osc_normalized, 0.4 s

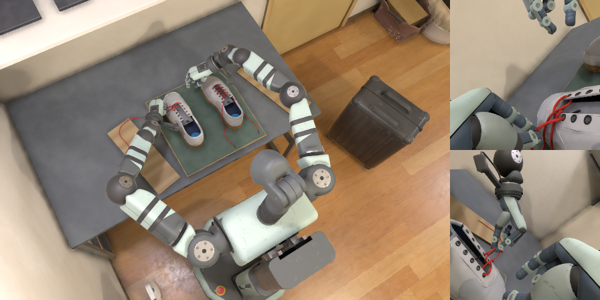R 642 -69 927, 4 31 -95, 24 92 31, 9, tips 13 24 105, 13 54 105, 5 37 63, -8 34 56. L 638 63 858, 17 -31 -94, -90 34 -28, 0, tips 13 -35 104, 14 -43 106, 6 -37 56, -8 -35 50. Base. Camera -30 280 2260, 27 -23 -94, -51 -86 6

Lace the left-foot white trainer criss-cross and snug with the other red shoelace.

[0.000, 0.000, 0.000, 0.000, 0.000, 0.000, 0.76, 0.000, 0.000, 0.000, 0.000, 0.000, 0.000, 0.000, 0.000, 0.000, 0.000, 0.000, 0.000, -0.044, -0.020, -0.013, -0.094, 0.102, 0.200, 1.00, 0.000, 0.000, 0.000, 0.000, 0.000, 0.000, 0.000, 0.000, 0.000, 0.000, 0.000, 0.000, 0.000, 0.000, 0.000]
